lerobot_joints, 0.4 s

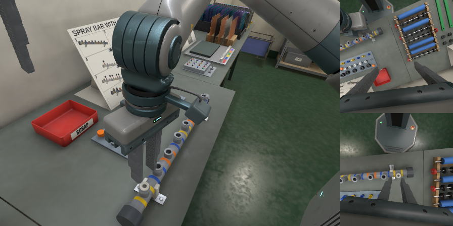R joints 114 6 -102 118 -73 71 -74, 411 66 126, 0 0 -100, 0 100 0, 30. L joints 125 37 -103 92 -62 98 -126, 593 222 319, 0 0 -100, 0 100 0, 128. Torso joints 563. Base. Camera 243 244 470, 45 -65 -61, -77 -63 10
{"right_j1.pos": 113.7, "right_j2.pos": 6.2, "right_j3.pos": -102.3, "right_j4.pos": 117.6, "right_j5.pos": -72.7, "right_j6.pos": 71.3, "right_j7.pos": -73.8, "right_grip.pos": 24, "left_j1.pos": 124.8, "left_j2.pos": 37.0, "left_j3.pos": -102.6, "left_j4.pos": 92.1, "left_j5.pos": -62.3, "left_j6.pos": 97.9, "left_j7.pos": -126.0, "left_grip.pos": 100, "t1.pos": 563.1, "forward.pos": 0.0, "left.pos": 0.0, "turn_left.pos": 0.0}

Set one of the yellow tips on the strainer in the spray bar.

{"right_j1.pos": 113.6, "right_j2.pos": 15.5, "right_j3.pos": -102.3, "right_j4.pos": 112.4, "right_j5.pos": -70.7, "right_j6.pos": 76.7, "right_j7.pos": -87.8, "right_grip.pos": 21, "left_j1.pos": 124.8, "left_j2.pos": 37.0, "left_j3.pos": -102.6, "left_j4.pos": 92.1, "left_j5.pos": -62.3, "left_j6.pos": 97.9, "left_j7.pos": -126.0, "left_grip.pos": 100, "t1.pos": 563.1, "forward.pos": 0.0, "left.pos": 0.0, "turn_left.pos": 0.0}
